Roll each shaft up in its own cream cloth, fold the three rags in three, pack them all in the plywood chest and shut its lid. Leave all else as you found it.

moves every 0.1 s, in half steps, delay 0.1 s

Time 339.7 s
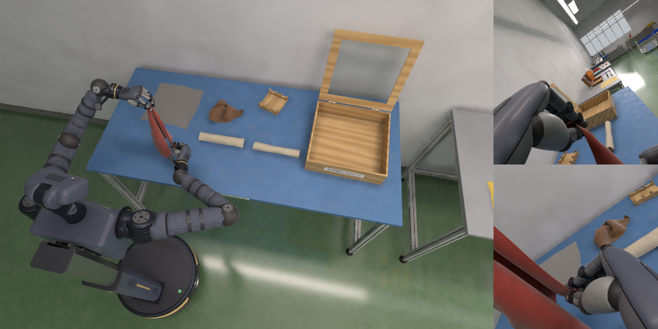C562 R396829453431533564568501573000t514540625i522549625m504548627r488547622l472549609e469800351 L384766462563576485424564507000t512459624i522451625m503450626r487453621l472451609e284793440

R544468476492490478500 L506518469e482508501
R551462471491488475500 L508520461502498501500e484512501
R551462471492488474500 L508520461502496501500e486518499
R551462474491488473500 L507520462503496502500
R552464475490488474500 L507520465
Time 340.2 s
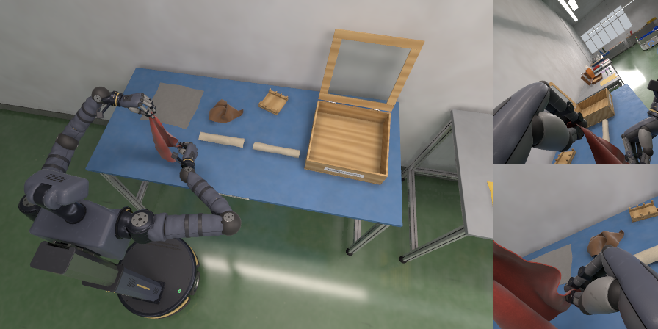C562 R408820447434551555561492579000t514540625i522549625m504548626r488547622l472549609e472789335 L386771453562577488423563506000t512459624i522451625m503450626r487453621l472451609e279797440

R551462474491488475500 L505520464502498501500
R549464472492488474500 L505520464500496503500
R546464473491486473500 L507518462500496503500
R548464471490488474500 L507518462502496501500
R544466466490488474500 L505518464502496501500
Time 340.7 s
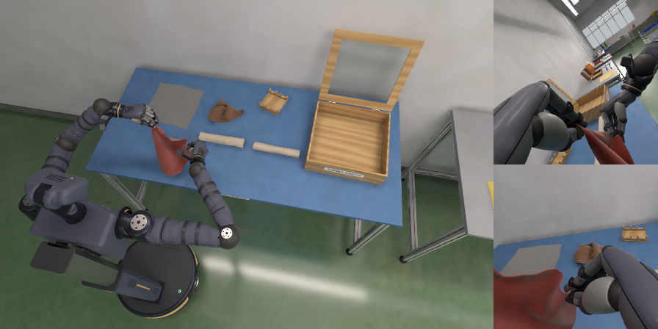C562 R423811439444570544549485586000t514540625i522549625m504548626r488547622l472549609e471786323 L388776443561579491421561504000t512459624i522451625m503450626r487453621l472451609e277799439

R541468461491488473500 L504518462502496501500
R536468457492488474500 L505518461502496501500
R536470454491490475500 L505518461503496502500
R535472451491492475500 L505516461502496501500
R534472450491492475500 L507516462500496503500
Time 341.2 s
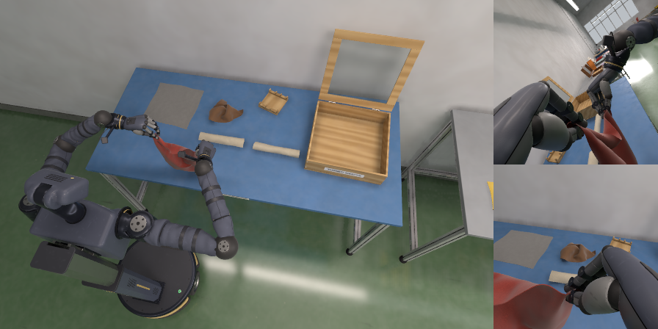C562 R434803428459585533536482592000t514540625i522549625m504548626r488547622l472549609e469786313 L390781433560580495420560502000t512459624i522451625m503450626r487453621l472451609e275800439

R531472451491492475500 L507518462500494503500
R532472452491492475500 L505518461502494501500
R532474452491492475500 L505518461502496501500
R531474451491492475500 L504516462502496501500e502498501
R531472451491492475500 L504518462503496502500e507498501
